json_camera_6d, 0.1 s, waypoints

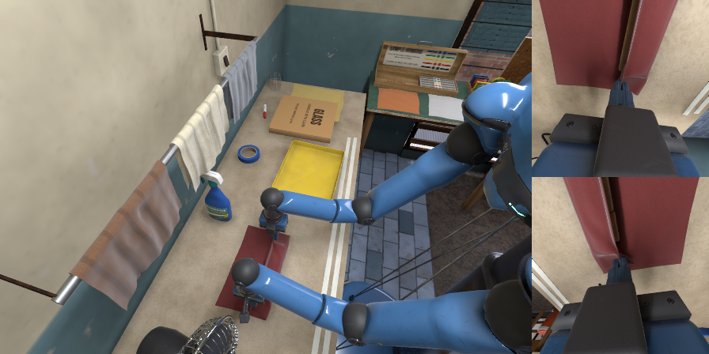R 34 222 1075, 7 67 74, -95 -17 24, 2. L -39 405 916, 7 67 74, 95 17 -25, 2. Base. Camera 1845, -1 -66 -75
{"right": {"position": [0.034, 0.222, 1.075], "rotation": [-0.292, 0.718, -0.631, -0.954, -0.174, 0.244], "gripper": 0.002}, "left": {"position": [-0.039, 0.405, 0.916], "rotation": [0.290, -0.721, 0.630, 0.955, 0.170, -0.245], "gripper": 0.002}, "base": [0.000, 0.000, 0.000]}

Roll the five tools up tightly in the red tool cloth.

{"right": {"position": [0.028, 0.223, 1.081], "rotation": [-0.288, 0.718, -0.633, -0.951, -0.141, 0.274], "gripper": 0.001}, "left": {"position": [-0.046, 0.407, 0.920], "rotation": [0.290, -0.720, 0.631, 0.951, 0.140, -0.277], "gripper": 0.003}, "base": [0.000, 0.000, 0.000]}
